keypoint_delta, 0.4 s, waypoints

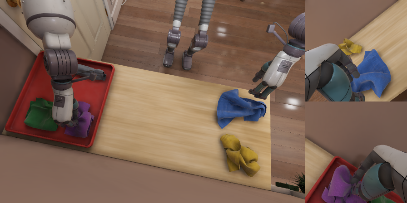R -301 696 135, -8 99 -12, -21 -13 -97, 0, tips 21 52 153, 29 69 154, 3 61 154. L 455 647 273, 1 100 0, 31 0 95, 38, tips 21 -29 153, 30 -87 154, 6 -87 155. Base. Camera 765, 3 96 29, 100 -3 0

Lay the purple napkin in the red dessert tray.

R500500505503500507503501507t505534484i500478490m503489494 L500500500501500504499500496t500500500i500501501m500500500 B500500500
